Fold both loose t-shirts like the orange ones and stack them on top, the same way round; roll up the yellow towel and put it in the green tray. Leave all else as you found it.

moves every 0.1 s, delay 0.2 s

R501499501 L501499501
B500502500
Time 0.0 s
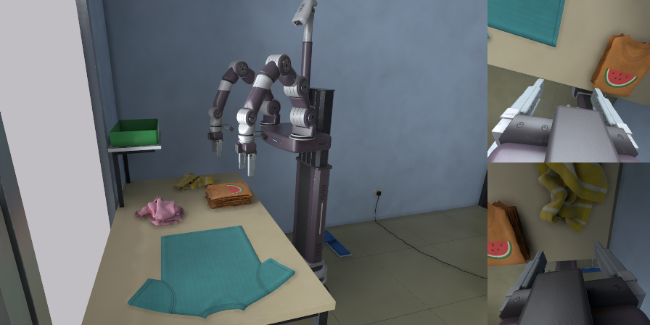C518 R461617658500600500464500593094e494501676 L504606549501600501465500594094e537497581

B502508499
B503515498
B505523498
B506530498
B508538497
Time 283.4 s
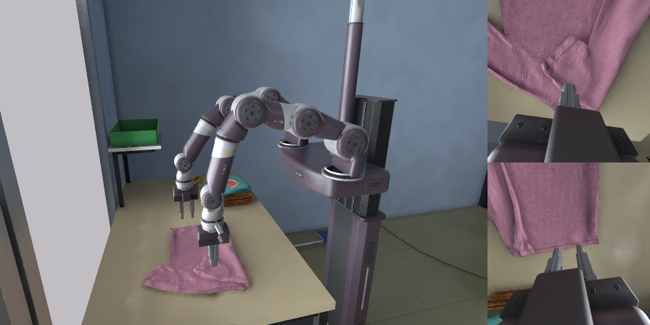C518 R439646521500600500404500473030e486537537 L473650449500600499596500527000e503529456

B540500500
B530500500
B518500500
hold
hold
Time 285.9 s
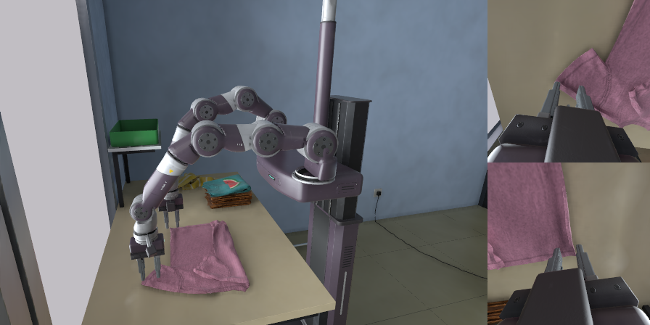C518 R427655518500600500403500474030e463538530 L428655441501600500596499526034e476546450

L501499500
hold
R501499500
hold
R501502501 L501502500
R502506502 L502506501
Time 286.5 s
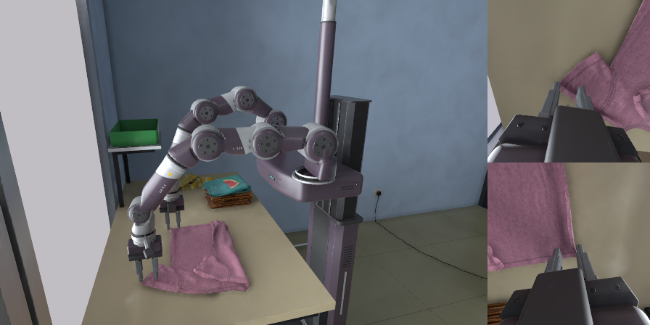C518 R428656518500600500403500474030e463539530 L426656442500600500596500526034e475550450

R503510502 L503509502
R504511503 L502510502
R504508503499500500495 L502507502500500500494
L503503501
R503502501500500500495 L504503501500500500495
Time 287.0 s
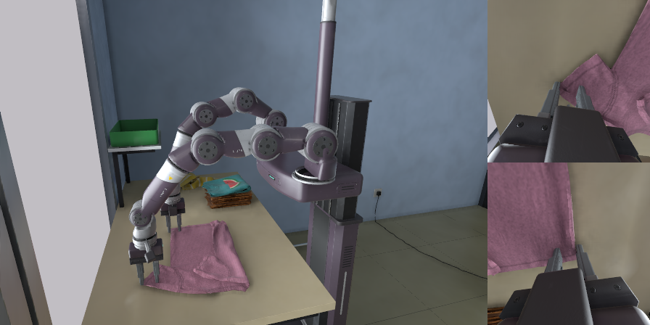C518 R429660519500600500403500474030e463542530 L427660442500600500596500526034e475553450

R504502501 L505503501
R504502501500500500495 L505503501500500500494
R504502501 L505503501
R504502501500500499495 L505503501501500500495
R505502502 L506503502
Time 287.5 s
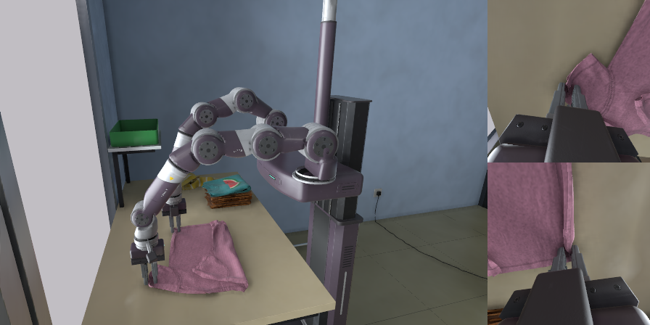C518 R430660519499600500404499474015e463542530 L428660442500600499596500526017e475552451

R504502501500500500497 L505503501500500500496
R505502501 L505503501
R505502502 L506503502500500499495
hold
R504502501 L505503501
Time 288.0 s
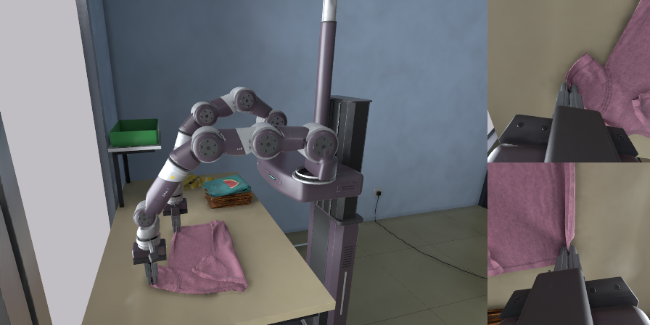C518 R431660519499600500404499473006e463542530 L429660443499600500597501526006e475551451

hold
hold
hold
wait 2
R503498501 L505493501
R504494501 L507484501
